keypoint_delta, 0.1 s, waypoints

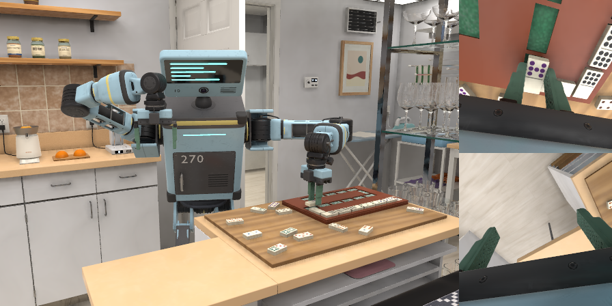R -249 208 1252, 0 100 0, 99 0 11, 110. L 303 416 1285, 0 100 0, 49 0 -87, 26. Base. Camera 470, 0 18 98, 100 1 0

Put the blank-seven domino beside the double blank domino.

R500500500 L494506502494500509505500490 B500500500
